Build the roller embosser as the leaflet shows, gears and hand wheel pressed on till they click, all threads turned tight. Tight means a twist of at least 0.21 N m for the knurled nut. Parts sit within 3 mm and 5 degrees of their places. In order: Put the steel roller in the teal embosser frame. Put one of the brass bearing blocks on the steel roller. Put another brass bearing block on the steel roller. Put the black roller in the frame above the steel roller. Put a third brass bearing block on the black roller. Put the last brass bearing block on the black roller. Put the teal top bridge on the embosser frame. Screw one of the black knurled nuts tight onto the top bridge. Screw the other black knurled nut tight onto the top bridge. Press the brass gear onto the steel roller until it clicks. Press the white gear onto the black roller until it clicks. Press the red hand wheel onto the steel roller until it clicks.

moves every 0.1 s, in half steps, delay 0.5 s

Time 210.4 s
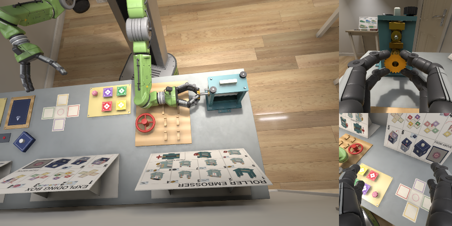C569 R351663352536562430413495451126t518426647i518574647m482574647r482426647e348660462 L504711349600501505505500400016t520515644i518483645m482482645r482517645e445665408

L525498503i502543471m502543472r502457471
L532498503t497473485i502543471m502543472r502457471
L532496503i502543471m502543472r502457471
L530496503i502543471m503543471r503457471
L525498503i503543471m503543471r503457471
L521498503i503543471m503543472r503457471
L519498503i503543471m503543471r503457471
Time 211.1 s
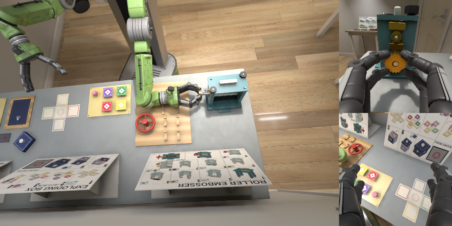C569 R351664352536562430413495451126t518426647i518574647m482574647r482426647e348660462 L506711349600501505505500400017t520515645i518483645m482482645r482517645e446665408

L523498503i503543471m503543471r503457471
L528498503t499471483i500543472m500543472r500457472
hold
L526498502
hold
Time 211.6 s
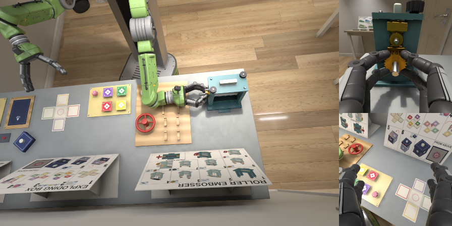C569 R351664352536562430413495452126t518426647i518574647m482574647r482426647e348660462 L513711349600501505505500400017t519515645i518483645m482482645r482517645e448665409

hold
L514498503
L504498502
L495498502
L489496504
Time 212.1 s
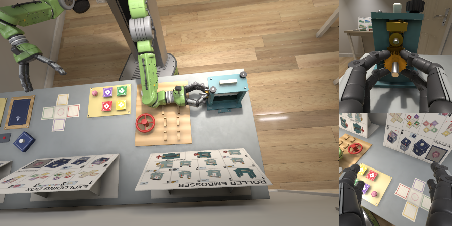C569 R350664352536562430413495452126t518426647i518574647m482574647r482426647e348660462 L514711349600501505505500400016t520515644i518483645m482482645r482517645e449666409

L489496504
hold
hold
hold
L494498504t499478489i500534481m500534481r500466481
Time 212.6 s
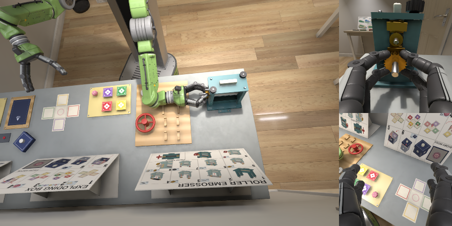C569 R351663352536562430413495451126t518426647i518574647m482574647r482426647e348660462 L514711349600501505505500400016t520515644i518483645m482482645r482517645e449665409

Lt499492497i500513496m500513496r500487496
L494498504t500501500i500500501m500500501r500500501
L496496503t500501500i500499500m500499500r500501500
Lt500501499i500499499m500499499
Lt500501499i500499499m500498499r500500499
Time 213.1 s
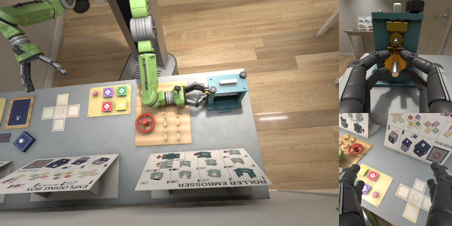C569 R351664352536562430413495451126t518426647i518574647m482574647r482426647e348660462 L513711349600501505505500400016t520515644i518483645m482482645r482517645e448666409

L497498501t499505500i500495500m500495500r500505500
Lt499509501i500492500m500493500r500507500
Lt498508502i500491501m500492501r500507501
Li500496501m500496501
hold
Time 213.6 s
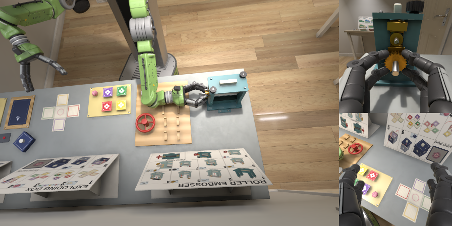C569 R351664352536562430413495451126t518426647i518574647m482574647r482426647e348660462 L513711349600501505505500400021t521518645i518481646m482480646r482520646e448666409

L501498503
L496498503
L479498503
L457494501499500502500
L434482499498500513500
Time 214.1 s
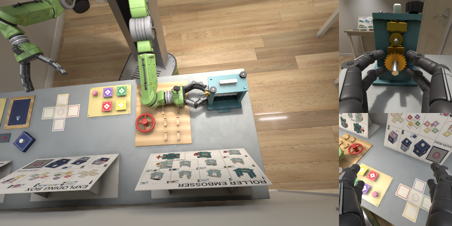C569 R351664352536562430413495451126t518426647i518574647m482574647r482426647e348660462 L512711349600501505505500400040t519528646i518471646m482471646r482528647e448665409

L419466498498500526500
L420446499497500543500
L430432497498502555500
L436432484493506559500
L436442471489510559500
L434454456484514559500
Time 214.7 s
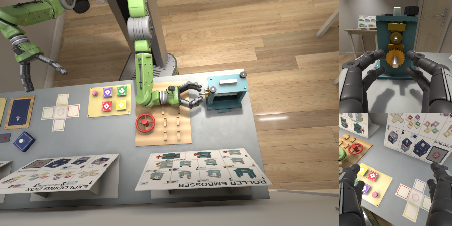C569 R351664352535562430413495451126t518426647i518574647m482574647r482426647e348660462 L507711349600503505505500400040t519528646i518472647m482472647r482528647e445665411

L434462448481516557500
L433466447479518556500
L431470455481518557500
L425480485484518559500
L420490521490516560500
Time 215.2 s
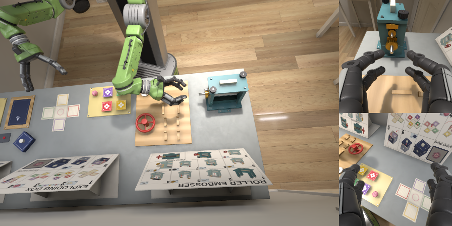C569 R351663352536562430413495451126t518426647i518574647m482574647r482426647e348660462 L487698346590544500502497400040t519528646i518472647m482472647r482528647e443660422

L417506564498514557500
L419518592504512551500
L422530604509510545500
L427540602513510542500
L443558579516508535500
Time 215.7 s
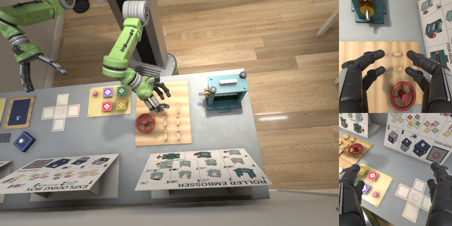C569 R351664352536562430413495451126t518426647i518574647m482574647r482426647e348660462 L466690333552582477492478403040t519528646i518472647m482472647r482528647e444656423

L462572555517504524500
L480566528513502513500
L492550512509500504500
L500526504505500503500
L500508504502500501500
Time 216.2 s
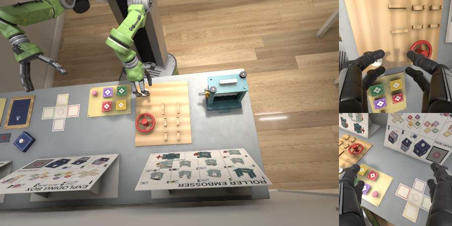C569 R351663352536562430413495451126t518426647i518574647m482574647r482426647e348660462 L444696354510597476491477403040t519528646i518472647m482472647r482528647e446659442

L500500504
hold
hold
hold
L500514500507500499500
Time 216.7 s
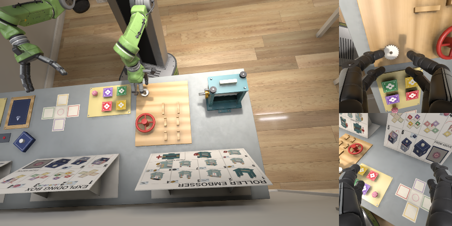C569 R351664352536562430413495451126t518426647i518574647m482574647r482426647e348660462 L439710362499599486491486401040t519528646i518472647m482472647r482528647e447663446

L499530502516500499500
L499548502519500498500
L499554502517502497500
L499548502510502498500
L499534502
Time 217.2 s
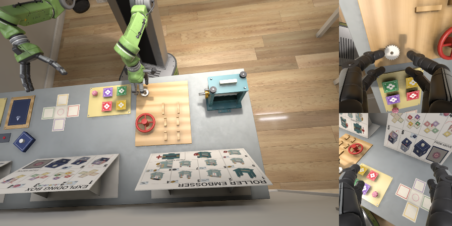C569 R351663352536562430413495451126t518426647i518574647m482574647r482426647e348660462 L439710362499599486491486401040t519528646i518472647m482472647r482528647e447663446

L501518503
L501506503
L499498502500500500500
L499498502
Lr500499500
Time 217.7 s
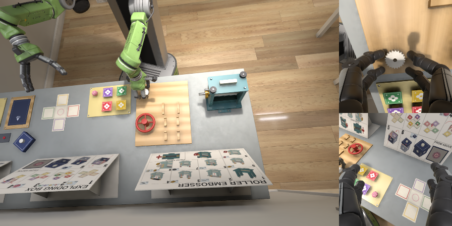C569 R351664352536562430413495451126t518426647i518574647m482574647r482426647e348660462 L438722362500600500490500400040t519528646i518472647m482472647r482528647e446664439

Lt500498500i500503500m500503500r500497500
Lt500492500i500508500m500508500r500491500
Lt500489500i500512500m500512500r500488500
Li500508500m500509500r500492500
Lt500491497i500514495m500514495r500486495
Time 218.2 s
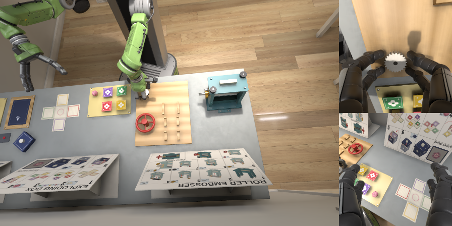C569 R351663352536562430413495451126t518426647i518574647m482574647r482426647e348660462 L438724362500600500490500400040t519528646i518472647m482472647r482528647e446665439

Lt500479489i500532483m500532483r500468483
Lt500468481i500545470m500545470r500455470
Lm500544471r500455470
Lt498473485i500542473m500541473
Lt497475487r500457472
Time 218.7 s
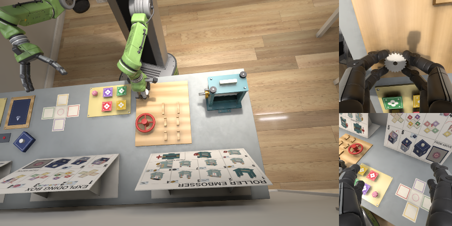C569 R351663352536562430413495451126t518426647i518574647m482574647r482426647e348660462 L438724362500600500490500400025t519520647i518479647m482479647r482521647e446665439

hold
Lt497475486
hold
L502496501
L501478503
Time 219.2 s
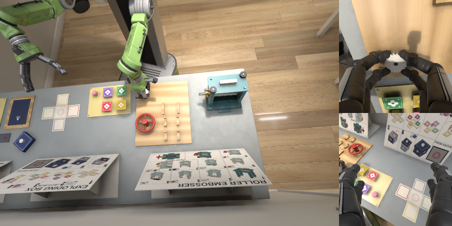C569 R351664352536562430413495451126t518426647i518574647m482574647r482426647e348660462 L438724362500600500490500400015t521514643i518483645m482483645r482518645e446665439

L502454501
L504424497499500497500
L511406487496498494500
L530402461491496482500
L553412437486496471500i501542473m501542473r501457471
L570426416481494462500
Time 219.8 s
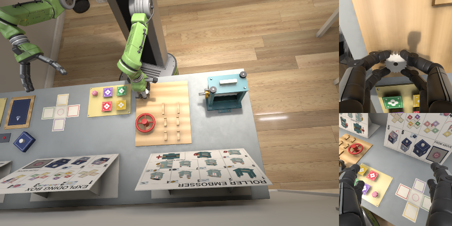C569 R351664352536562430413495451126t518426647i518574647m482574647r482426647e348660462 L438723362500600500490500400016t521515644i518483645m482483645r482518645e446664439

L578440409479494456500
L584450421483492449500
L587458441488490443500i501542473m501542473r501457471
L584474475494490439500i501542473m501542473r501457471
L578488509504488437500i501542473m501542473r501457471
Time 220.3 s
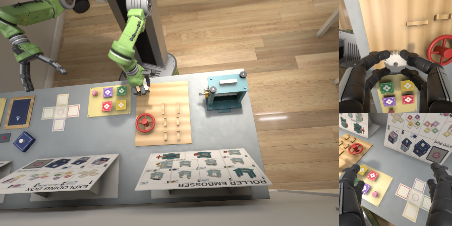C569 R351663352536562430413495451126t518426647i518574647m482574647r482426647e348660462 L445701355511599494492495400016t521515644i518483645m482483645r482518645e445657433

L573500534510486438500i502542473m502542473r501457471
L571506542515486438500i502542473m502542473r502457471
L571516542514486440500i502542473m502542473r502457471
L572526535512488444500i502542473m502542473r502457471
L566542524509492451500i502542473m502542473r502457471
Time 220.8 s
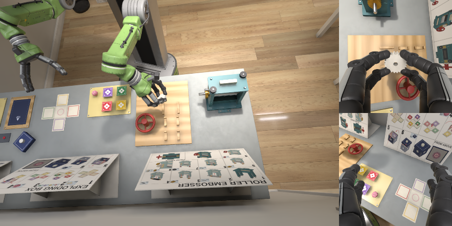C569 R351664352536562430413495451126t518426647i518574647m482574647r482426647e348660462 L467689337554583486495486401016t521515644i518483645m482483645r482518645e443654421

L560552514505498458500i502542473m502542473r502457471
L547548508502500470500i502542473m502542473r502457471
L535538506499500479500i502542473m502542473r502457471
L519520503499502488500i502542473m502542473r502457471
L505508503500502496500i502542473m502542473r502457471
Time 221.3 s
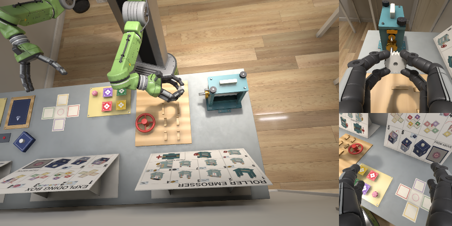C569 R351663352536562430413495451126t518426647i518574647m482574647r482426647e348660462 L485690346586550500502497400016t521515644i518483645m482483645r482518645e443658422

Li502542473m502542472r502457471
Li502542473m502542472r502457471
Lt496475486i502542473m502542472r502457471
Li503542473m503542472r502457471
Li503542473m503542472r503457471
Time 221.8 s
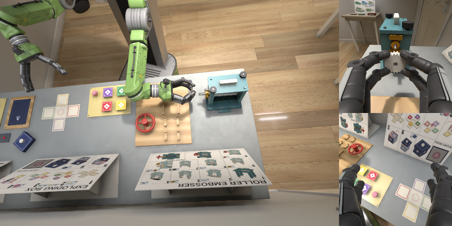C569 R351664352536562430413495451126t518426647i518574647m482574647r482426647e348660462 L498700348597523504504500400016t521515644i518483645m482483645r482518645e444663419

Li503542473m503542472r503457471
L504498502501500498500i503542473m503542472r503457471
L512498504500500491500i503542473m503542472r503457471
L521498503500500482500i503542473m503542472r503457470
L529500505501498476500i503542473m503542472r503457470
L534500503501498471500i503542473m503542472r503457470
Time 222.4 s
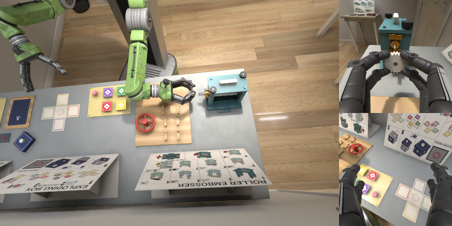C569 R351664352536562430413495451126t518426647i518574647m482574647r482426647e348660462 L498701348597523504504500400016t520515644i518483645m482483645r482518645e444663419

L536500504500500478500i503542473m503542472r503457471e509500478
L531498504500500487500i503542473m503542472r503457470
L524498505i503542473m503542472r503457470
L516500503i503542473m503542472r503457470
L510498503i503542473m503542472r503457470
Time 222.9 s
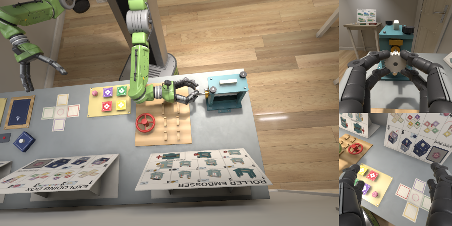C569 R351663352536562430413495451126t518426647i518574647m482574647r482426647e348660462 L503700349599510505505500400016t520515644i518483645m482483645r482518645e445664417

Li503542473m503542472r503457470
Li503542473m503542472r503457470
Li503542473m503542472r503457470
Lt497475487i503542473m503542472r503457471
L498496504i504542473m503542472r503457471
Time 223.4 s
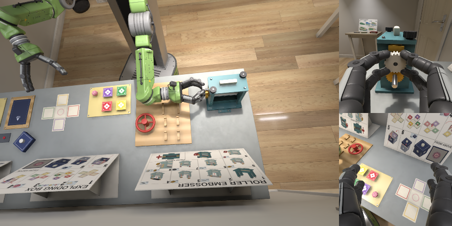C569 R351664352536562430413495451126t518426647i518574647m482574647r482426647e348659462 L510700349600501505505499400016t520515644i518483645m482483645r482518645e447664414

L501496503i504542473m504542472r503457470
L510496503i504542473m504542472r504456470
L521496502i504542473m504542472r504456470
L525498503i504542473m504542472r504456470
L525498503i504542473m504542472r504456470
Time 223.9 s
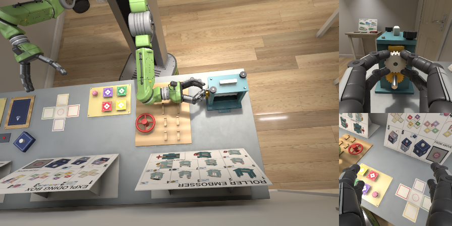C569 R351664352536562430413495451126t518426647i518574647m482574647r482426647e348659462 L510700349600501505505500400016t520515644i518483645m482483645r482518645e447664415

L521496503i504542473m504542472r504457470
L525498503i504542473m504542472r504457470
L525498503t498473485m500542473r500457473
hold
hold
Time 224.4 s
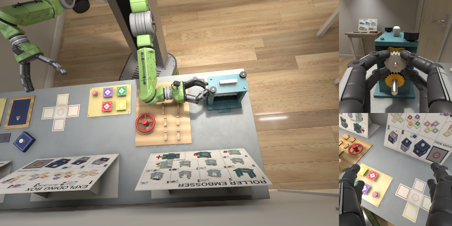C569 R351664352536562430413495451126t518426647i518574647m482574647r482426647e348659462 L513700349600501505505500400016t520515644i518483645m482483645r482518645e448664415

L513498502
L504498502
L495498502
L487498503
L487498503
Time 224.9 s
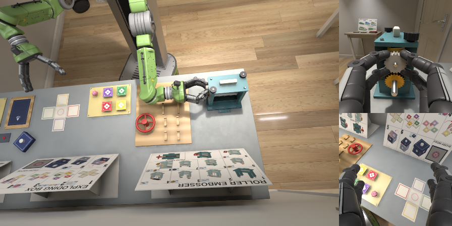C569 R349664352536562430413496452126t518426647i518574647m482574647r482426647e348659462 L514700349600501505505500400016t520514644i518483645m482482645r482517645e448664415

hold
hold
Lt498479490i500534482m500534482r500465481
L495496502t499493497i500513495m500513495r500487495
Lt500501500i500499500m500499500r500500501
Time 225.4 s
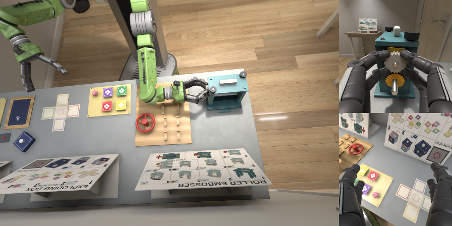C569 R352663352536562430413495451126t518426647i518574647m482574647r482426647e348659462 L513700349600501505505499400016t521515644i518483645m482483645r482518645e448664415

Lt500501500m500499500r500501500
Lt500501500i500499500m500499500r500501500
L496498503t499501499i500499499m500499499r500501499
L496498503t499506500i500495500m500495500r500505500
Lt498509501i500492501m500492501r500507500
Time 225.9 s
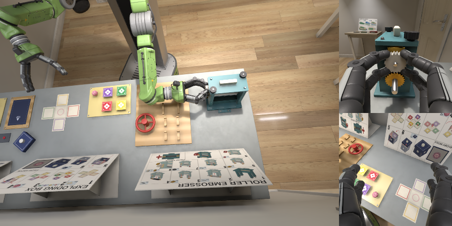C569 R351663352536562430413495451126t518426647i518574647m482574647r482426647e348659462 L513700349600501505505499400017t521516644i518482645m482482645r482519646e448664415

Lt498511502i500492501m500492501r500507500
Lt499505502i500496501m500495501r500504501
Lm500499500r500501500
hold
hold
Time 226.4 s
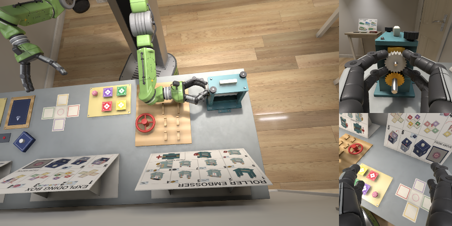C569 R351663352535562430413495451126t518426647i518574647m482574647r482426647e348659462 L512700349600501505505499400027t520521645i518478645m482477646r482523646e448664415

hold
hold
L498498504
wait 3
L481498502t500506500i500495500m500495500r500506500
L457496501501500503500t500511500i500489500m500489500r500511500
L434484499500500513500t500515500i500484500m500484500r500516500
L421468497499500524500t500517500i500482500m500482500r500518500
L424448496497502538500t500517500i500482500m500482500r500518500
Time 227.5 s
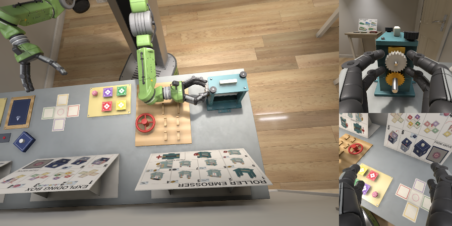C569 R351664352536562430413495451126t518426647i518574647m482574647r482426647e348659462 L512700350600501505505499400040t519528647i518472647m482472646r482528646e448664415

L433438496497502552500t500515500i500484500m500485500r500516500
L442440487494508557500m500490500r500510500
L445452475490514557500
L451472464485522553500
L453484455482526549500
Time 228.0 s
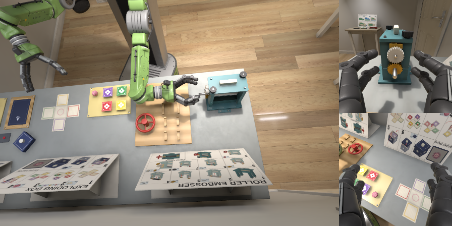C569 R351664352536562430413495451126t518426647i518574647m482574647r482426647e348659462 L500698349599510505505500400071t519544647i518457647m482456647r482543647e444663418

L455492451479530548500
L456494449478530549500
L452498452478530549500
L447500454479532548500
L432504457481536547500
